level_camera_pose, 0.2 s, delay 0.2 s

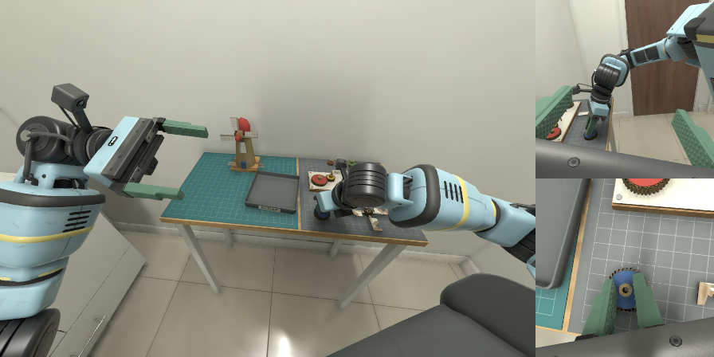R 172 428 353, -11 88 46, 97 0 24, 20. L -126 164 233, 99 7 -11, -13 31 -94, 110. Head -17 41. Camera 461, 0 66 75, 100 0 0
R543607338489588546597500524020 L468541308599507489487531406110 E500500

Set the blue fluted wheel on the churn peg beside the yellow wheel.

R543608338489588546597500524020 E499500
